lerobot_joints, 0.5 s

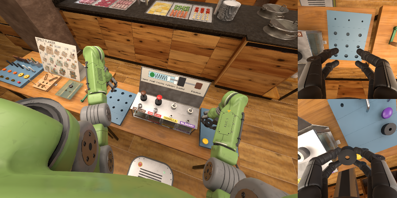R joints 10 -34 94 41 136 125 -122, 455 -262 157, 0 -1 -100, -38 -93 0, 28, tips 19 -22 146, 18 22 146, -18 22 146, -18 -22 146. L joints 28 -4 81 33 124 143 3, 487 415 230, 0 0 -100, 4 100 0, 44, tips 18 30 146, 18 -30 147, -18 -30 147, -18 30 147. Torso joints 772. Base. Camera 100 21 826, 52 16 -84, 28 -96 0
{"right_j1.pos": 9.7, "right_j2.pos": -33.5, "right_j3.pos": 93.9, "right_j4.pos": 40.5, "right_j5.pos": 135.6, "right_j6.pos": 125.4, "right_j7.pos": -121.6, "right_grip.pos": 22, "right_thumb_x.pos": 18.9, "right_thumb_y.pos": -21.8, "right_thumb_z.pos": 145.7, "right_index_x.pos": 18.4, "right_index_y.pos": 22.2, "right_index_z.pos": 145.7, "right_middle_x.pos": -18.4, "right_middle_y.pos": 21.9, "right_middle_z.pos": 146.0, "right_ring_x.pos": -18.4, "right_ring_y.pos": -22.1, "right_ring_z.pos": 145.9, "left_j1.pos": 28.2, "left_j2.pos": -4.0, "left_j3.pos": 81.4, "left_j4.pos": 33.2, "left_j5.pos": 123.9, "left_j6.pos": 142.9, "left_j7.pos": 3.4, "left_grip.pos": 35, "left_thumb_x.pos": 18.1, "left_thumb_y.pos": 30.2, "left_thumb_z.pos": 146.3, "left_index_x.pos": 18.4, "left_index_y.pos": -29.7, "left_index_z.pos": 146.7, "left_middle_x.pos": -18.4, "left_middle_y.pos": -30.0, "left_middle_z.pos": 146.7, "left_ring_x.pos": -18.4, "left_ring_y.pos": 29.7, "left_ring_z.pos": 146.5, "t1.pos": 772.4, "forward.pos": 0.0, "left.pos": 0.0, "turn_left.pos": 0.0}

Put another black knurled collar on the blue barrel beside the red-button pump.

{"right_j1.pos": -7.0, "right_j2.pos": -22.9, "right_j3.pos": 96.6, "right_j4.pos": 37.6, "right_j5.pos": 122.8, "right_j6.pos": 144.6, "right_j7.pos": -153.6, "right_grip.pos": 10, "right_thumb_x.pos": 18.4, "right_thumb_y.pos": -8.0, "right_thumb_z.pos": 141.0, "right_index_x.pos": 18.4, "right_index_y.pos": 1.8, "right_index_z.pos": 138.1, "right_middle_x.pos": -18.4, "right_middle_y.pos": 0.7, "right_middle_z.pos": 138.3, "right_ring_x.pos": -18.4, "right_ring_y.pos": -0.1, "right_ring_z.pos": 137.5, "left_j1.pos": 28.3, "left_j2.pos": -4.1, "left_j3.pos": 81.4, "left_j4.pos": 33.3, "left_j5.pos": 123.9, "left_j6.pos": 142.9, "left_j7.pos": 3.4, "left_grip.pos": 35, "left_thumb_x.pos": 18.1, "left_thumb_y.pos": 30.3, "left_thumb_z.pos": 146.3, "left_index_x.pos": 18.4, "left_index_y.pos": -29.8, "left_index_z.pos": 146.7, "left_middle_x.pos": -18.4, "left_middle_y.pos": -30.1, "left_middle_z.pos": 146.7, "left_ring_x.pos": -18.4, "left_ring_y.pos": 29.8, "left_ring_z.pos": 146.5, "t1.pos": 772.4, "forward.pos": 0.1, "left.pos": 0.0, "turn_left.pos": 0.0}
